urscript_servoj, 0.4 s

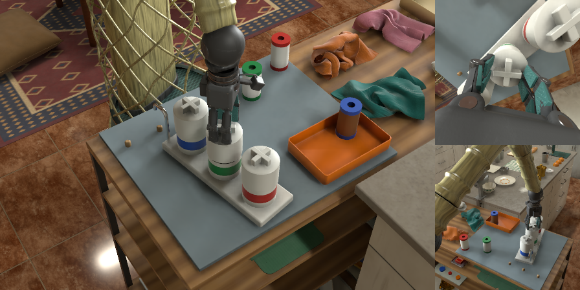R joints 128 24 -17 96 -1 -28 -50, 685 -568 984, -1 0 -100, 37 -93 -1, 60. Torso joints 818. Camera 1242 -1319 1940, -41 53 -74, 81 59 -2
servoj([2.2254, 0.4215, -0.2998, 1.6776, -0.0132, -0.4908, -0.8801])
rq_move(117)
set_torso([0.818])

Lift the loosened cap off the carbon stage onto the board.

servoj([2.1690, 0.2808, -0.4280, 1.6789, 0.4103, -0.5205, -0.2397])
